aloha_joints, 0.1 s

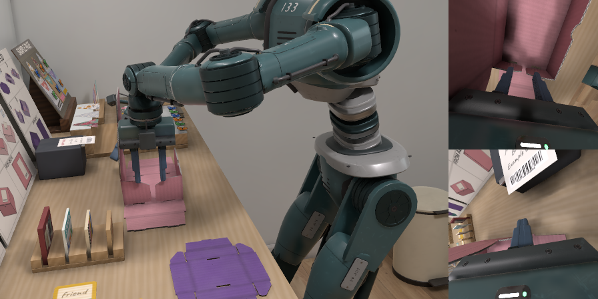R joints 77 53 -102 108 -131 32 -95, 522 -143 41, 54 44 -72, 0 -85 -53, 0. L joints 82 36 -92 104 -97 79 -22, 441 104 66, 2 -11 -99, -100 1 -2, 41. Torso joints 414. Base. Camera 441 1186 451, -14 -94 -30, -99 16 -5
[1.426, 0.636, -1.601, 1.819, -1.688, 1.379, -0.392, 0.37, 1.338, 0.928, -1.772, 1.888, -2.281, 0.552, -1.659, 0.00, 0.414, 0.000, 0.000, 0.000]

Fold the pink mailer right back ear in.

[1.413, 0.634, -1.611, 1.812, -1.689, 1.376, -0.395, 0.38, 1.302, 0.961, -1.756, 1.980, -2.305, 0.554, -1.621, 0.00, 0.413, 0.000, 0.000, 0.000]
